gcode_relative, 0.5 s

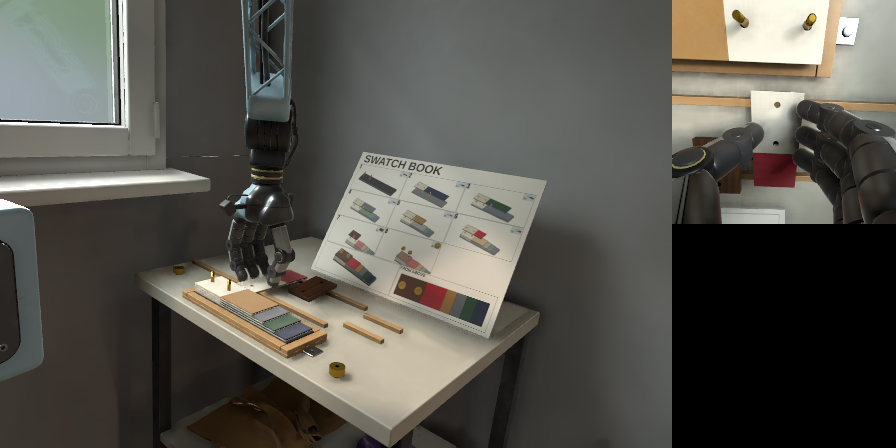R 749 231 834, -1 0 -100, 17 98 0, 34, tips 0 -34 176, 30 22 179, 0 23 178, -30 22 178. Camera 70 -338 1158, 83 50 -24, 53 -84 9

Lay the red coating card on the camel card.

G91 G1 X-0.2 Y-0.4 Z19.5 A0.1 B0.0 C-2.3 S17.4
M100 (thumb) 0.0 16.8 -6.0
M100 (index) 0.0 -8.7 -3.0
M100 (middle) 0.0 -8.8 -3.4
M100 (ring) 0.0 -9.0 -3.6
